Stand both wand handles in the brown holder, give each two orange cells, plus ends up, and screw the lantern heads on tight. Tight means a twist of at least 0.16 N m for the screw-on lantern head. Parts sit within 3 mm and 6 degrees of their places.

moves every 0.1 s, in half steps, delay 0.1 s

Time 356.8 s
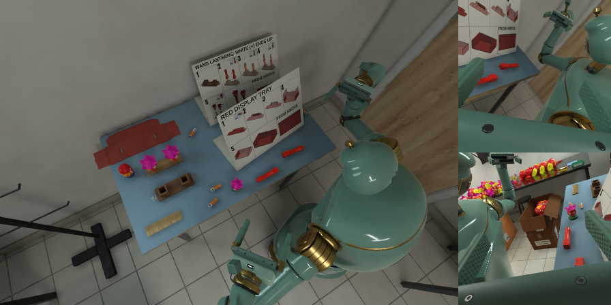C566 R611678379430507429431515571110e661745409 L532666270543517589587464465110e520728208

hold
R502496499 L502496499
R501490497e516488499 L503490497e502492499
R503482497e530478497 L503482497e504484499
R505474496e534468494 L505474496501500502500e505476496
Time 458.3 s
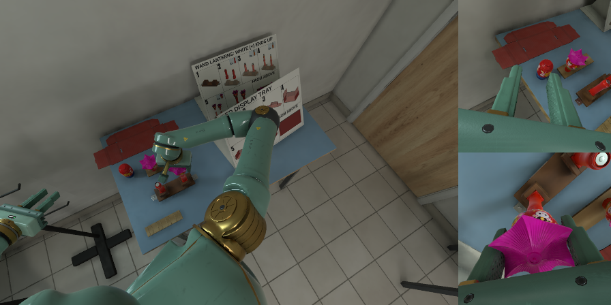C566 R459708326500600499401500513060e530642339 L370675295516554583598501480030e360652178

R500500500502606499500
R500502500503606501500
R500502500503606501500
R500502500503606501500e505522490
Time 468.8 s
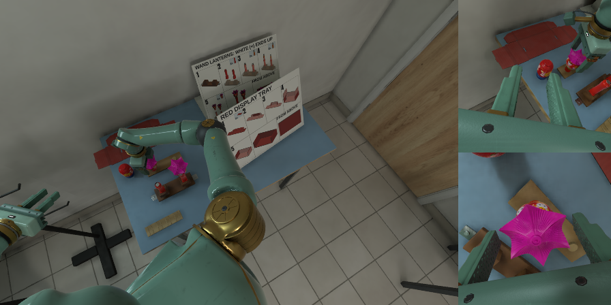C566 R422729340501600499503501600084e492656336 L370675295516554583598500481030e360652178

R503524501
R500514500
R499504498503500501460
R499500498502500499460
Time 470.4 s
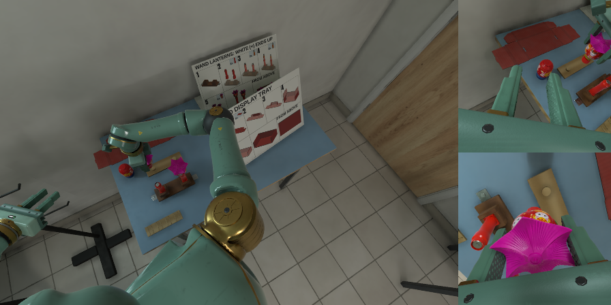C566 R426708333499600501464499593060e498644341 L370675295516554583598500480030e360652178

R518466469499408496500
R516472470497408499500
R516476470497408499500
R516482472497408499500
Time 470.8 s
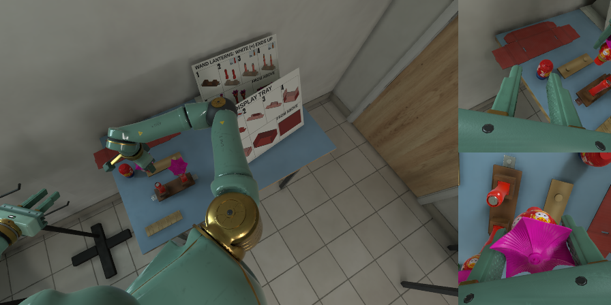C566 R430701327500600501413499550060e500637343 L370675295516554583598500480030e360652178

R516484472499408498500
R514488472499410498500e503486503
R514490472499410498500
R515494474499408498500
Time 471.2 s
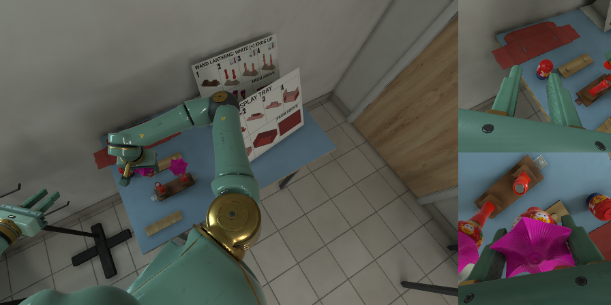C566 R433698321500600500401500484060e501632344 L370675295516554583598500480030e360652178

R514498477499410498500
R512502479499412498500
R509506482497416499500
R507510487498432501500
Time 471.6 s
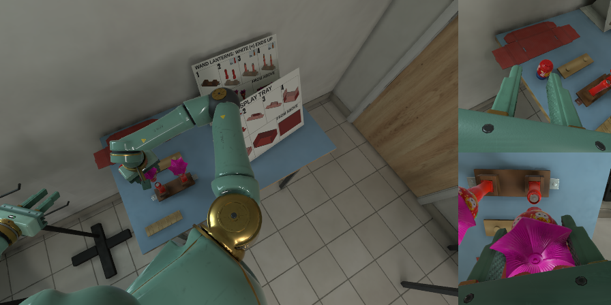C566 R436697316500600501432501426060e501629345 L370675295516554583598501480030e360652178

R505512490500452500500
R503508495500476500500
hold
hold
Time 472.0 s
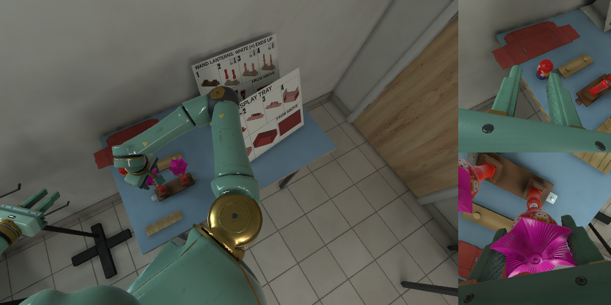C566 R437700314500600500464500407060e500628345 L370675295516554583598501481030e360652178

hold
R502512499500500500500
R504522499
R504522499498500501500
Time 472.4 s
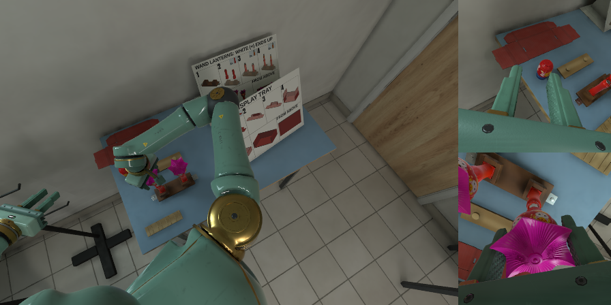C566 R437701314500600500464500407060e500629345 L370675295516554583598501481030e360652178

R502518499
R502516499
R502516499
R500516500
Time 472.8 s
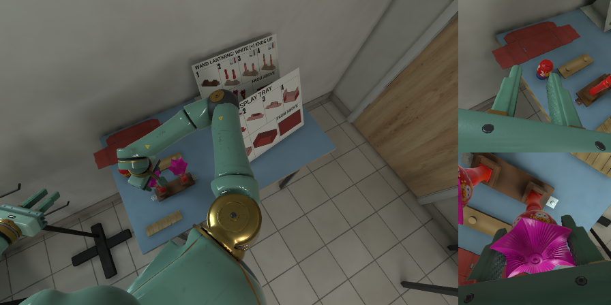C566 R437706314500600499464499407060e500631345 L370675295516554583598501481030e360652178

R500514500
hold
hold
hold
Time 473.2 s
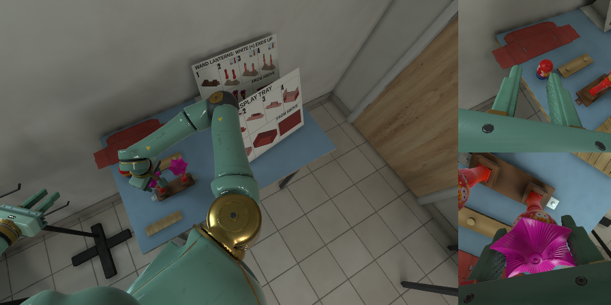C566 R437707314500600499464499407060e500632344 L370675295516554583598501481030e360652178

R502504499500544500500
R502506499500588500500
R502506499500608500500
R502506499500610500500
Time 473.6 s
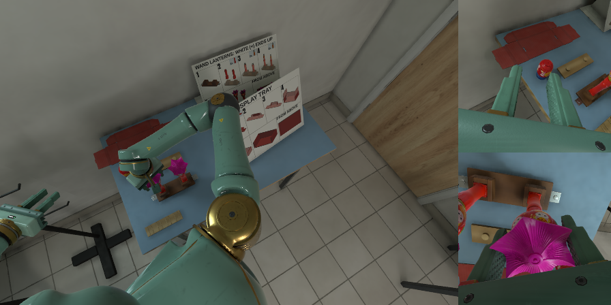C566 R437707314499600499430499429060e501634344 L370675295516554583598501480030e360652178

R502506499500612500500
R501506497500610500500
R501506497500610500500
R502506499500610500500
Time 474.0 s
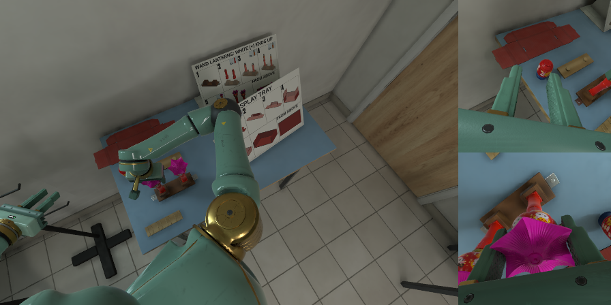C566 R437707314500600500400500501060e502639343 L370675295516554583598501480030e360652178

R502506499500612500500
R502506499500612500500e510534491
R502506499500610500500
R502506499499610498500
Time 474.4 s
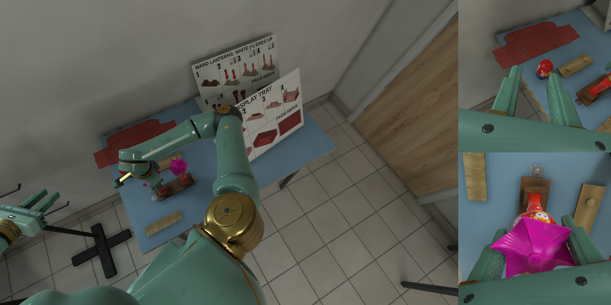C566 R437708314499600500432500573060e504644342 L370675295516554583598501480030e360652178

R501506497497610499500
R503506497498610501500
R503506497498610501500
R503506497497604499500
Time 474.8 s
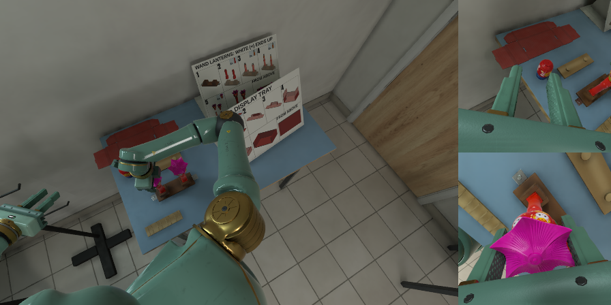C566 R437708314499600500506500600060e505650340 L370675295516554583598500480030e360652178

R501506496497566499500
hold
hold
hold
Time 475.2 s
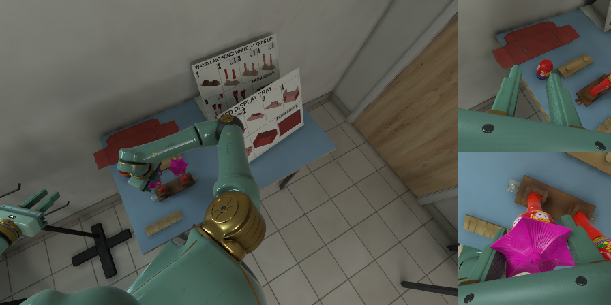C566 R437708314500600501543500590060e505653339 L370675295516554583598501480030e360652178

R503504497496502499523
R503502497496494499500
R501502497497456499500
R500498500498418501500
R500498500498398501500
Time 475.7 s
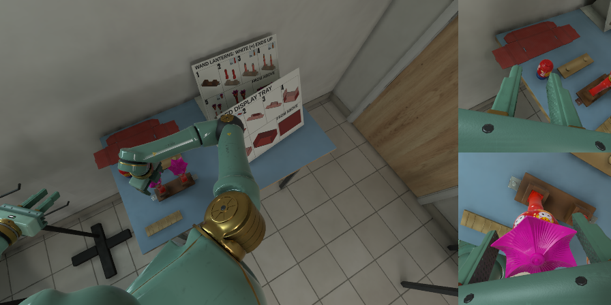C566 R437708314500600500531500595083e505652339 L370675295516554583598500481030e360652178

R502498499498394501500
R502498499500394500500
R500498500500394500500
R500500500498396501500
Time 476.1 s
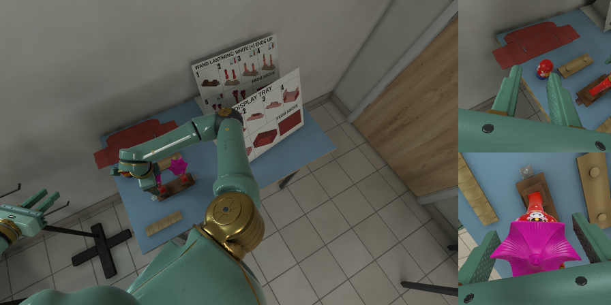C566 R437708314500600499456501590083e504646341 L370675295516554583598501481030e360652178

R500500500498396501500
R500498500500394500500
R500498500500394500500
R501500497500396500500
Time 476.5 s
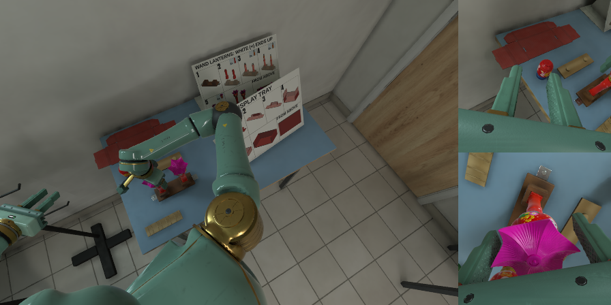C566 R437708314500600499406500533083e503641343 L370675295516554583598501481030e360652178

R502500499498396501500
R500498500500394500500
R500498500500394500500
R499498498499394498500
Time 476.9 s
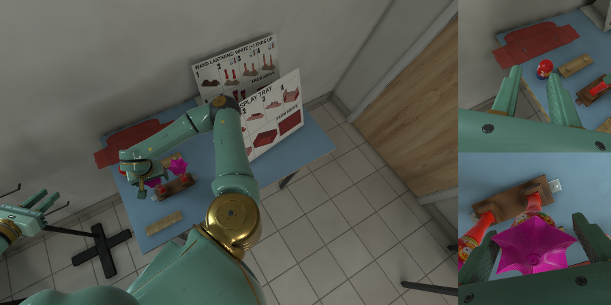C566 R437708314499600499410499457083e501636344 L370675295516554583598501481030e360652178

R500498500500402500500
R500498500500438500500
hold
R502500499
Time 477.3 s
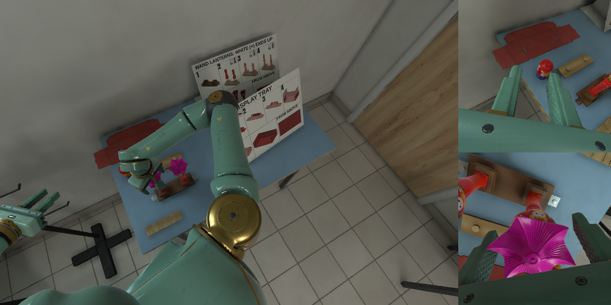C566 R437708314500600499455499411083e499631344 L370675295516554583598500481030e360652178

hold
R500500500500500500460
R500500500500500500460
R500498500500500500460
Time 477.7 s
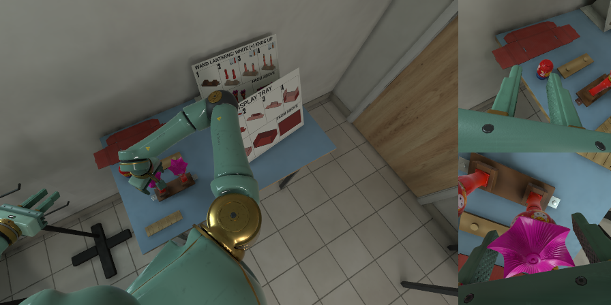C566 R437708314500600499456499410069e499631344 L370675295516554583598500480030e360652178

R502498499500500500490
R502500499500524500490
R501500497500566500490e508522498
R501500497500596500500
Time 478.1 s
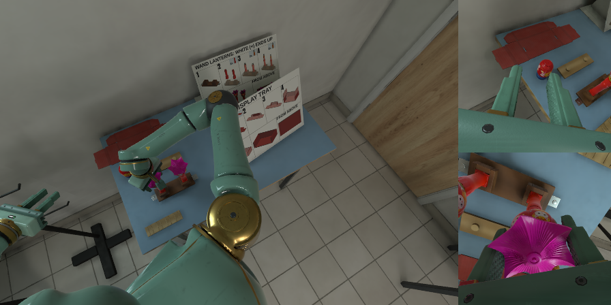C566 R437708314500600499451499413060e500632344 L370675295516554583598500481030e360652178

R499500498500604500500
R500500500500606500500
R501500497500606500500
R501500497500604500500
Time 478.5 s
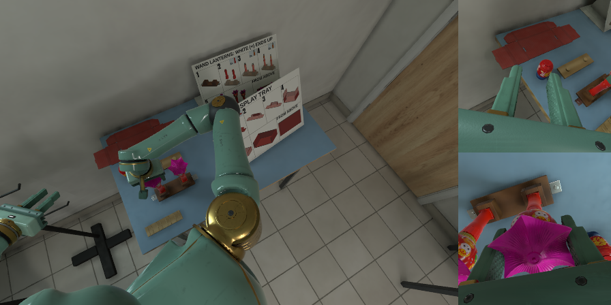C566 R437708314500600500405500469060e501637344 L370675295516554583598500480030e360652178

R501500497500606500500
R502500499500606500500
R502502499500606500500
R501502497500606500500
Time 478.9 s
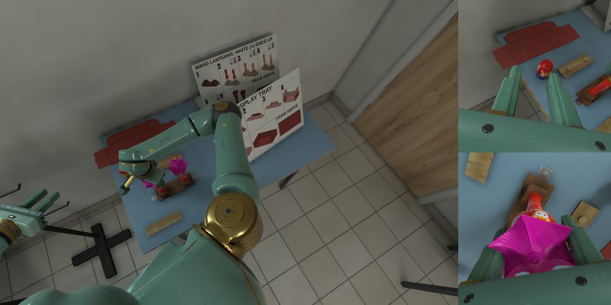C566 R437708314500600500411500545060e503642343 L370675295516554583598500480030e360652178

R501502497500606500500
R501502497500606500500
R501502497498606501500
R501502497498604501500
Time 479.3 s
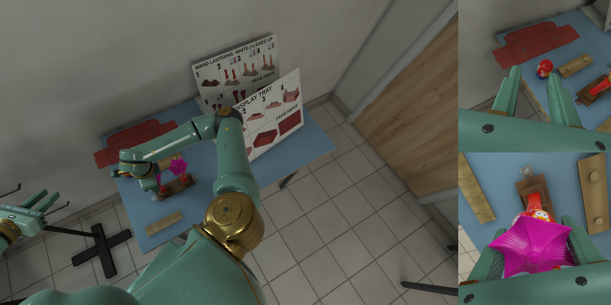C566 R437708314500600500469500595060e504647341 L370675295516554583598500480030e360652178

R499502498497606499500
R499502496497582499500e502528487
R501502496500540500500
hold
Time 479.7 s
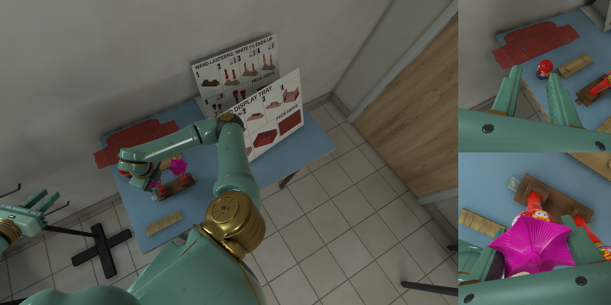C566 R437708314500600500540500592060e505652339 L370675295516554583598501481030e360652178

R499502498498500501500
hold
hold
R499500498498498501523
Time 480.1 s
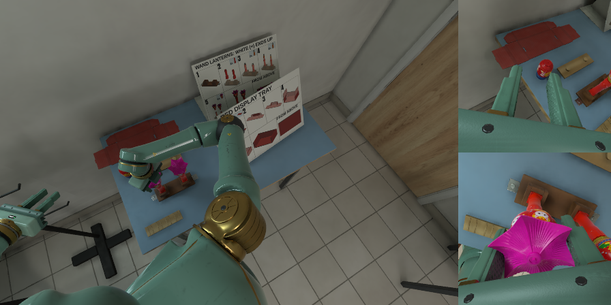C566 R437708314500600500544500590060e505653339 L370675295516554583598501480030e360652178

hold
hold
hold
R502500499500494500500
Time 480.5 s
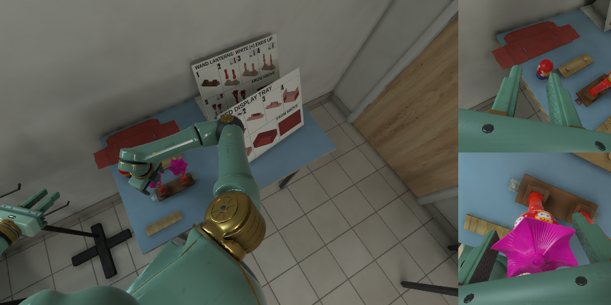C566 R437709314500600499544501590083e505653339 L370675295516554583598500481030e360652178

R502500499500460500500
R500500500500420500500
R500498500500400500500
R500498500498396501500
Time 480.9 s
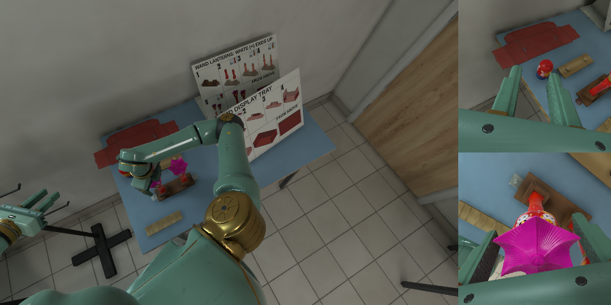C566 R437709314500600499516501599083e505651339 L370675295516554583598501481030e360652178

R500498500498394501500
R500498500500394500500
R502498499500394500500
R502500499500394500500
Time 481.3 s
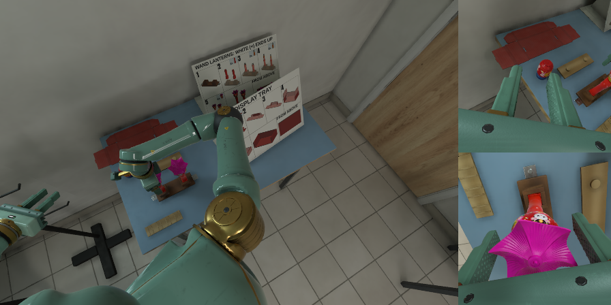C566 R437709314500600499442500581083e504645342 L370675295516554583598501481030e360652178

R500500500498394501500
R500498500498394501500
R500498500500394500500
R502498499500396500500
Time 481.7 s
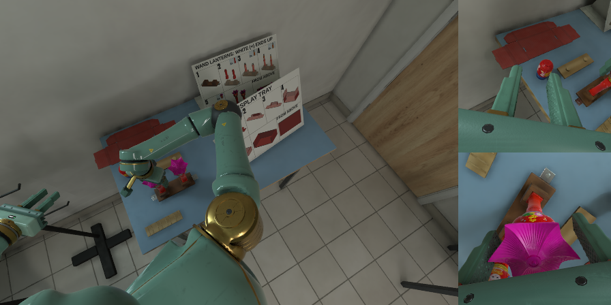C566 R437709314500600499401500516083e502639343 L370675295516554583598501481030e360652178

R499498498500396500500e492484502
R500498500500394500500
R500500500500394500500
R502500499500400500500
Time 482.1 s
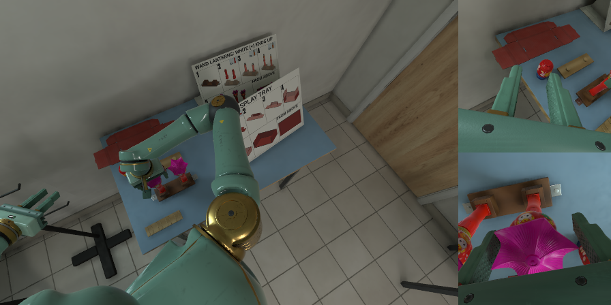C566 R437709314500600499419499441083e501635344 L370675295516554583598501481030e360652178

R502498499500434500500
R500498500499474498500
hold
hold
